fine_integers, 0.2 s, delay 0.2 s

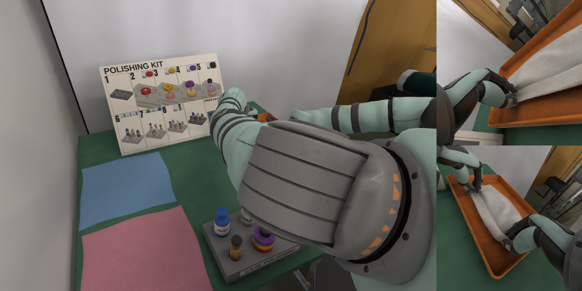R 573 170 25, 6 42 -91, 85 -50 -18, 0, tips 14 37 102, 17 50 106, 3 48 104. L 725 259 25, 19 -3 -98, -81 56 -17, 0, tips 13 -38 102, 20 -47 105, 4 -48 104. Base. Camera -117 299 532, 81 8 -58, 10 -99 0
57325,17046,2450,-24311,-13238,-3715,0,1413,3737,10161,1740,4995,10552,317,4780,10395,72507,25876,2486,-13911,26342,-1723,0,1311,-3788,10238,1994,-4658,10523,402,-4811,10433,0,0,0

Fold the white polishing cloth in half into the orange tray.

57225,17327,2442,-24296,-13247,-3693,336,1302,2941,10360,1710,5195,10448,318,5476,10493,72361,26020,2525,-13916,26319,-1733,165,1310,-2989,10337,1794,-5058,10423,302,-5411,10433,-2,7,-4
